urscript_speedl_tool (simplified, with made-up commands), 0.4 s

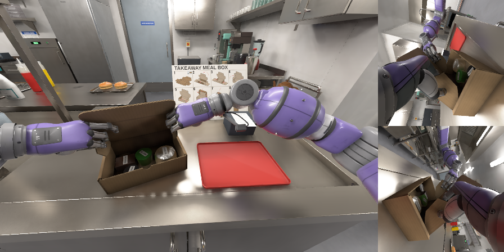R -45 241 338, -57 71 42, -77 -29 -56, 0, tips 12 40 122, 21 53 124, 4 53 124, -13 55 123. L -242 243 266, 13 71 69, -95 28 -11, 0, tips 13 -29 123, 20 -43 123, 4 -43 124, -12 -88 122. Base. Head -14 34. Camera 1273, 0 56 83, 100 0 0

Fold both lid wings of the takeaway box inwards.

right: speedl(in_tool([0.058, -0.011, 0.023, -0.11, -0.55, -0.24]), a=5)
right: rq_move(255)
right: set_thumb([-0.001, -0.011, 0.006])
right: set_index([-0.001, 0.005, 0.004])
right: set_middle([0.000, 0.000, 0.000])
right: set_ring([0.000, 0.000, 0.000])
left: speedl(in_tool([0.057, 0.010, 0.024, 0.13, -0.55, 0.26]), a=5)
left: rq_move(255)
left: set_thumb([-0.001, 0.011, 0.004])
left: set_index([-0.001, -0.002, 0.003])
left: set_middle([0.000, 0.000, 0.000])
left: set_ring([0.000, 0.000, 0.000])
set_base([0.000, 0.000, 0.000])
set_head([0.00, 0.00])
